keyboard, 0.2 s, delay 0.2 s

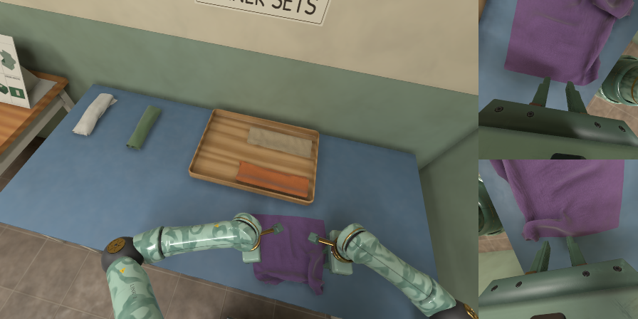R 319 794 136, 0 100 0, 13 0 99, 33. L 96 796 168, 26 96 3, 5 1 -100, 32. Base. Camera 874, 4 85 53, 100 -5 0

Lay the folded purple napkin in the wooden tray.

R> d1 f15 w22 q2 L> d1 f14 w20 e3 j5
